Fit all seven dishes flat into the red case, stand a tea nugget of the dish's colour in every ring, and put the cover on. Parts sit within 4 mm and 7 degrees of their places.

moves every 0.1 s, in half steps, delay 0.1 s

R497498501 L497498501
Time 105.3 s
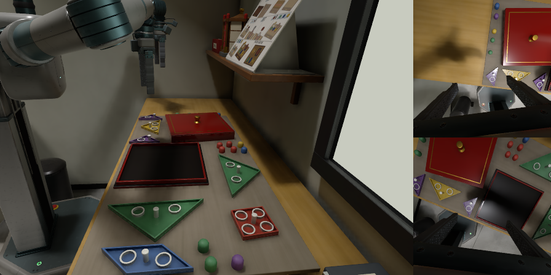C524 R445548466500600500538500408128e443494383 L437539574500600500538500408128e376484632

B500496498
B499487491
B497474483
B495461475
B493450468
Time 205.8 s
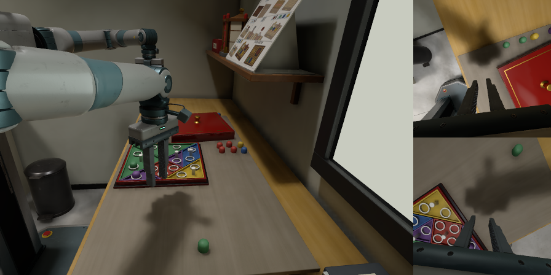C524 R469592383499600501445500416035e435512308 L430571545500600500600500494022e363509597

R605498358
R605498358
R599502364499500497500
R591508375
R575516397
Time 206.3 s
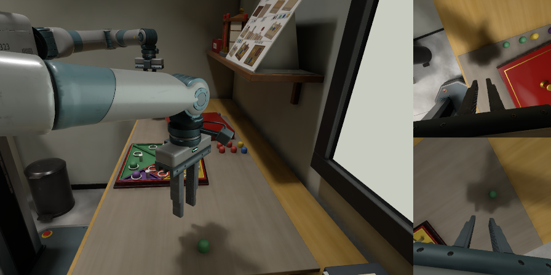C524 R490593355499600501445500417035e427512299 L430571545501600500600500494022e363509597

R555520424
R535518453
R519510475
hold
R501500496
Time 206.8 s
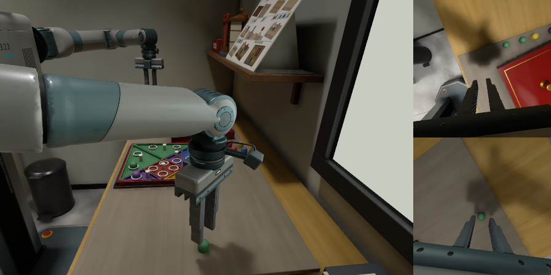C524 R500596343500600500445500417035e427514299 L430571545500600501600500494022e363509597

hold
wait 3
R497498503
hold
hold
hold
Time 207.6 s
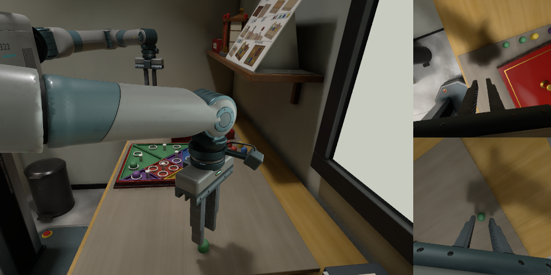C524 R500596343500600500445500417035e427514299 L430571545500600500600500494022e363509597

hold
R497508501
R497520501
R497534503
R499540502
R499538502e508512509
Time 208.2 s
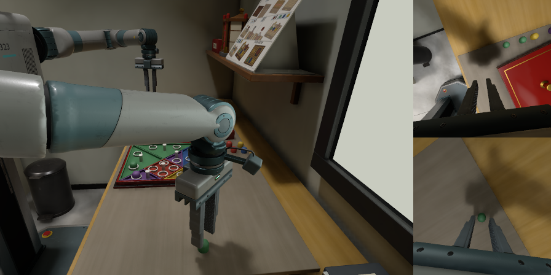C524 R500600343500600500445500417035e428516300 L430571545500600500600500494022e363509597

R497532501
R497520501
R497512501
R498506499
hold
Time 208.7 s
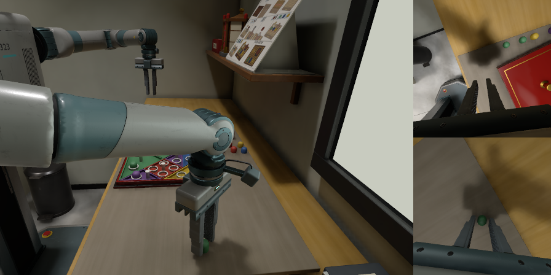C524 R500605343500600500445500417035e428517300 L430571545500600500600500494022e363509597

hold
R498498499500500500486
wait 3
R498498499500500500497
hold
hold
R497482503
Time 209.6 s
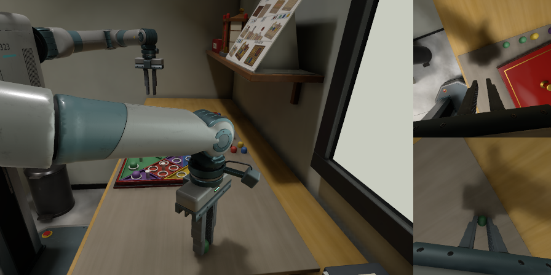C524 R500605343500600500445500417024e428518301 L430571545500600500600500494022e363509597

R492466510
R482440530
R466426552
R447422583
R429432609
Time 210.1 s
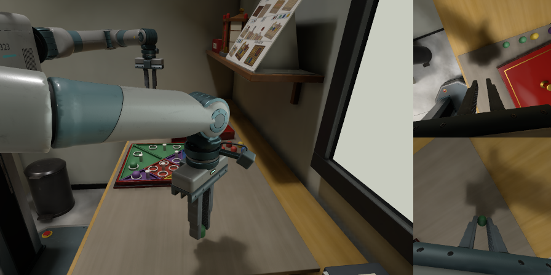C524 R497597349500600500445500417024e428515300 L430571545500600501600500494022e363509597

R419454629e521474524
R413476638
R410490643
R408496642
R407498644
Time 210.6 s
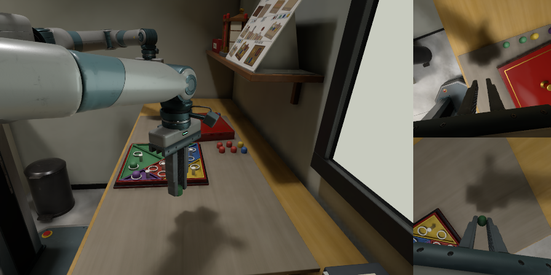C524 R481590374500600499445500417024e432510304 L430571545500600500600500494022e363510597

R407498644
R407498644e560498590
R407500644e562496599
R408500642
R408500642
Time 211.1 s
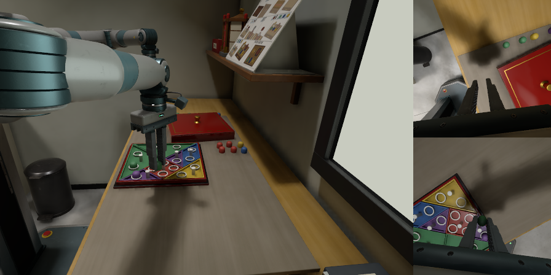C524 R463590403500600499445499417024e442510319 L430571545500600501600500494022e363510597

R408498642
R408498640
R412502635e544504637
R418508624
R432526602
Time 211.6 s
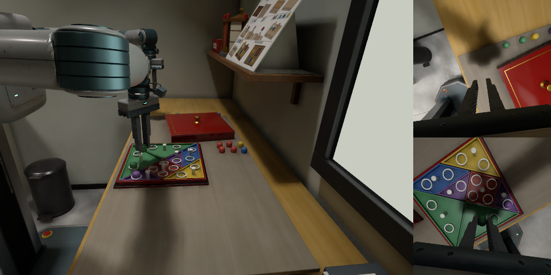C524 R445590431500600499445499417024e453510345 L430572545500600500600500494022e363510597

R449542576
R468548546
R483542524
R493528508
hold
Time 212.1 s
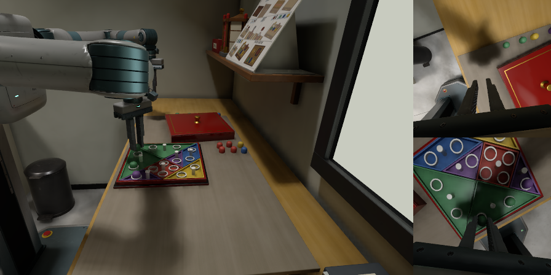C524 R437598443500600499445499417024e457515362 L430571545500600500600500494022e363510597

hold
hold
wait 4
R499498496
hold
hold
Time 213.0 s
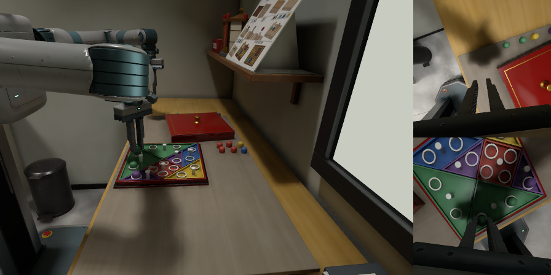C524 R437599443500600500445500417024e457517362 L430571545500600500600500494022e363510597

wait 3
R497500501
R497502501
R497504501
R498506499
R499506497
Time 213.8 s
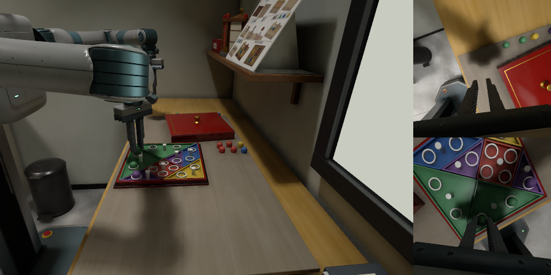C524 R437599444500600500445500417024e457517362 L430571545500600500600500494022e363510597

R499508497
R499508497
R499510497
R498510499
R498508499
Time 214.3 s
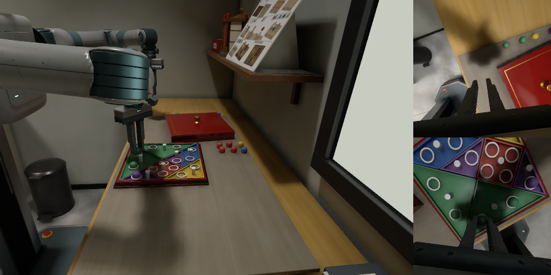C524 R437601444500600500445500417024e457518362 L430571545500600500600500494022e363510597

hold
hold
hold
R499498497500500500507
hold
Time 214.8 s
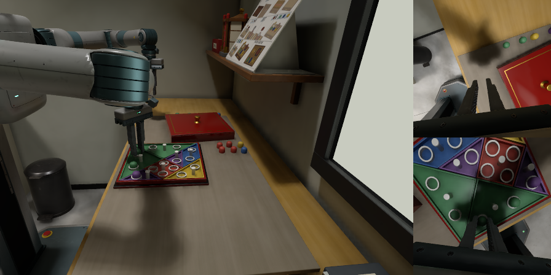C524 R437602444500600500445500417024e457519363 L430571545500600500600500494022e363510597

hold
hold
R499496497 L499498496
R497482497 L508498490501504498500
R498464493 L522498480501508496514
R502436475 L549498460503516492500
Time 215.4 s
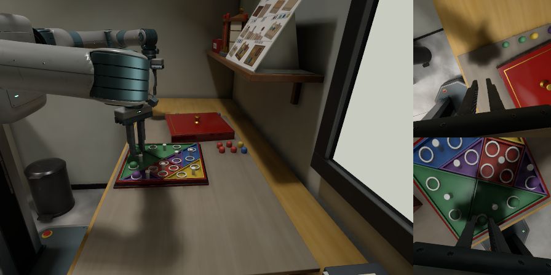C524 R437601444500600500445500417031e457519362 L431572545501600500600499493022e363510596

R506414451 L576498439504524489500
R511398417e482428409 L603496419507532485500e613488458
R516394385e470424378 L621496406508538484500e632488441
R520394359e453428351 L632496397510542482500e637488432
R521400344e437442335 L633498393510544482500e635494425
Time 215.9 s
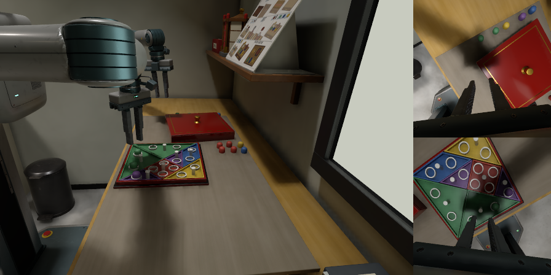C524 R440584430500600500445500417031e455508350 L449571532509600503596492475036e380508591

R523422339e425460333 L635498394513544481500e630496415
R522448334e414480336 L637498394513544481500e626498409
R522474334e406500342 L637498394515544482500e619496403
R522488334e399514350 L637496394515544482500
R522496334e391518360 L637496394517544480500
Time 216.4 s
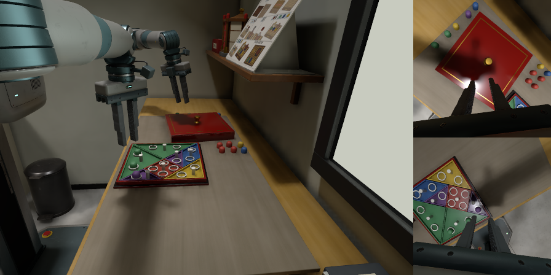C524 R445572399500600500445500416031e440500317 L476572511521597507583486446036e405507574

R522498334e385522371 L637496394517544480500
R522498334e383522384 L637498394519542481500
R524498335e383524397 L638502397518542483500
R523498337e381520407 L638518397520542484500
R523498337e387522422 L638536397522542484500
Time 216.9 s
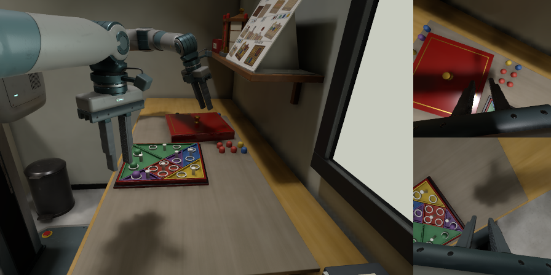C524 R450571366500600501445500416031e417504290 L504572490534593510562486423036e425506552

R520498348e400516439 L638560399525540483500
R518498367 L635578400525540483500
R514498397 L626588408523538482500
R509498429 L612590418522534486500
R503498461 L586576438516526489500
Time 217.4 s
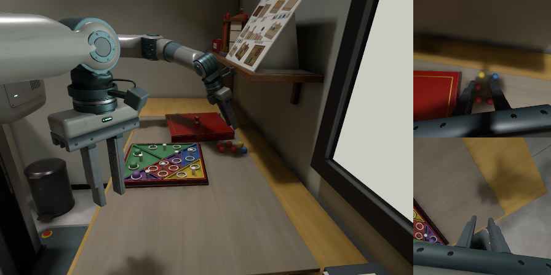C524 R455572339499600501445500416031e397507277 L531585470546588514538495408036e439513524

R499498483 L561558457511518491500
L534534480
hold
L504504501501502496500
hold
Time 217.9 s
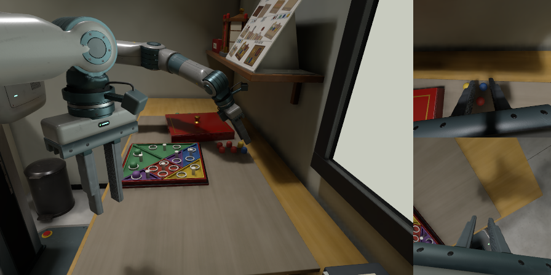C524 R455572335500600500445500416031e394508276 L541595463551585515528500404036e442521507

hold
hold
L497498501
hold
R497496503
R498496506
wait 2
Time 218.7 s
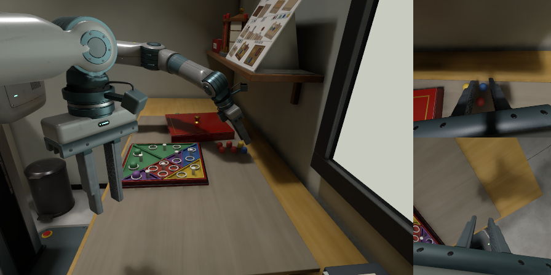C524 R455571335500600500445500417031e394508276 L541595463551584515528500404036e442521507

R497498503
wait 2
L497508501
L497520501500498500500
L497534503
L497538503
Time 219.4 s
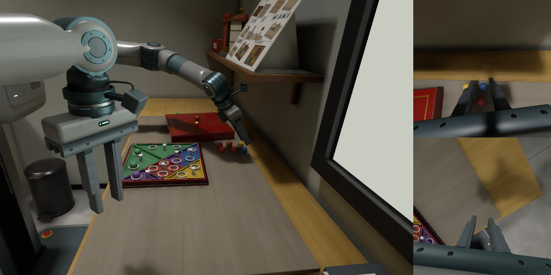C524 R455571335500600500445500417031e394508276 L541596463551585515528500404036e442522507

L499536504
L497530503
L497522501
L497512501
hold
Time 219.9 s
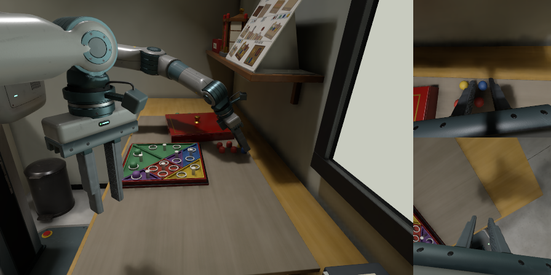C524 R455572335500600500445500417031e394508276 L541603463551585516529500404036e442526505

hold
hold
L497498501499500502486
hold
hold
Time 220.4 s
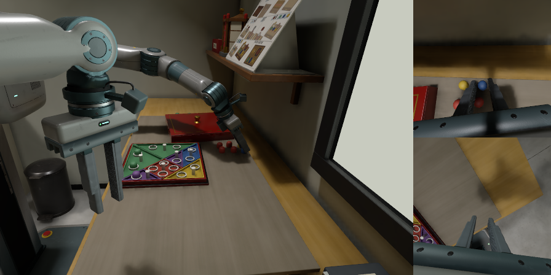C524 R455572335500600500445500417031e394508276 L541604463551585515529500404024e442527505

hold
L497498501501500498497
hold
hold
hold
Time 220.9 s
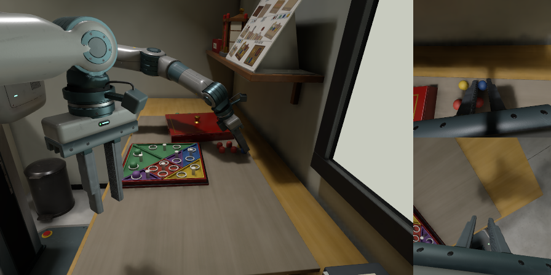C524 R455572335500600500445500417031e394508276 L541604463551585516529500404024e442527505

hold
L493482502
L485464501498496499500
L460438499498490499500
L430422495500480500500
L387416489500470500500
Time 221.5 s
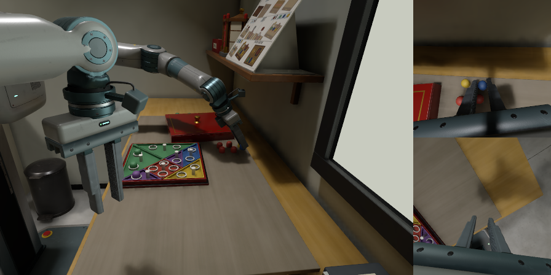C524 R455572335500600500445500417031e394508276 L538598463551585517532500405024e442524507

L353422484502460501500
L326450483502452501500
L315482484502448501500
L323522487502450501500
L339548488502454501500
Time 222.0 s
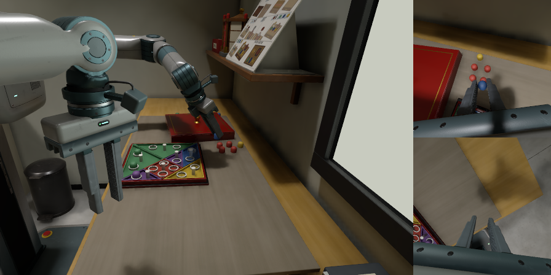C524 R455571335500600500445500417031e394508276 L509588459545584530557499418024e441514513

L373556489501464503500
L410548493501474503500
L446530497
hold
L487506500
